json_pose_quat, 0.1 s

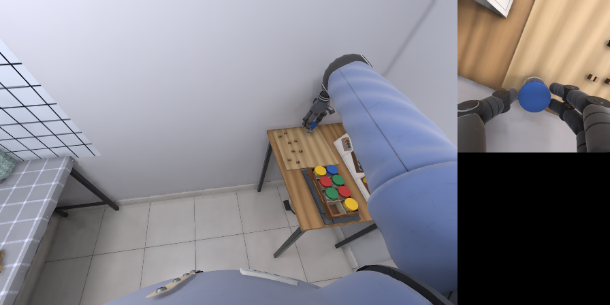R 980 -534 73, -1 -1 -100, -46 89 0, 51, tips 0 -38 176, 15 36 178, -15 36 178. Base. Camera 135 -9 893, 61 -1 -79, -2 -100 0
{"arm": {"position": [0.980, -0.534, 0.073], "rotation": [0.005, 0.236, -0.972, 0.002], "gripper": 0.051, "thumb": [0.000, -0.038, 0.176], "index": [0.015, 0.036, 0.178], "middle": [-0.015, 0.036, 0.178]}, "base": [0.000, 0.000, 0.000]}

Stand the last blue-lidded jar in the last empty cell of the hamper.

{"arm": {"gripper": 0.032, "thumb": [0.000, -0.033, 0.176], "index": [0.015, 0.031, 0.178], "middle": [-0.015, 0.030, 0.178]}}
